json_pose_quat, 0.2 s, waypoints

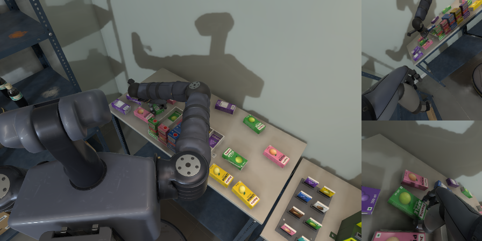R 612 -130 24, 0 0 -100, 50 -87 1, 28, tips 15 17 124, 14 77 126, 6 43 74, -10 40 66, -21 39 60. L 380 338 180, 0 0 -100, -67 74 0, 37, tips 15 -11 124, 15 -83 125, 6 -43 74, -10 -40 66, -22 -39 59. Camera -191 -190 877, 64 -4 -77, -8 -100 -1
{"right": {"position": [0.612, -0.130, 0.024], "rotation": [0.003, 0.967, 0.257, 0.001], "gripper": 0.028, "thumb": [0.015, 0.017, 0.124], "index": [0.014, 0.077, 0.126], "middle": [0.006, 0.043, 0.074], "ring": [-0.010, 0.040, 0.066], "little": [-0.021, 0.039, 0.060]}, "left": {"position": [0.380, 0.338, 0.180], "rotation": [0.001, -0.359, 0.933, -0.001], "gripper": 0.037, "thumb": [0.015, -0.011, 0.124], "index": [0.015, -0.083, 0.125], "middle": [0.006, -0.043, 0.074], "ring": [-0.010, -0.040, 0.066], "little": [-0.022, -0.039, 0.059]}}

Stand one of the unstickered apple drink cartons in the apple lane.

{"right": {"position": [0.611, -0.129, 0.077], "rotation": [-0.001, 0.966, 0.259, 0.000], "gripper": 0.013, "thumb": [0.015, 0.024, 0.123], "index": [0.016, 0.068, 0.125], "middle": [0.006, 0.043, 0.069], "ring": [-0.010, 0.040, 0.060], "little": [-0.020, 0.040, 0.055]}, "left": {"thumb": [0.014, -0.011, 0.124], "middle": [0.006, -0.044, 0.073], "ring": [-0.010, -0.041, 0.065], "little": [-0.021, -0.039, 0.058]}}
